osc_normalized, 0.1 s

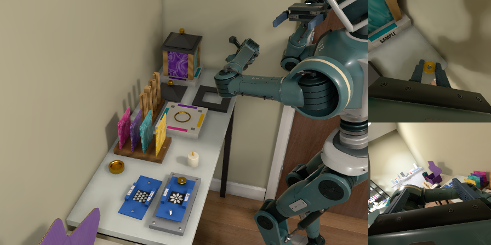R 220 78 441, 0 100 -7, 97 -1 -25, 110. L 547 -122 55, 52 -30 -80, -47 -88 2, 28. Base. Camera -253 1165 974, 50 -59 -63, -76 -65 0

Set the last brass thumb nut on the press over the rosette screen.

[0.000, 0.000, 0.000, 0.000, 0.000, 0.000, -1.00, -0.003, -0.001, 0.001, 0.000, 0.000, 0.000, 0.67, 0.000, 0.000, 0.000]
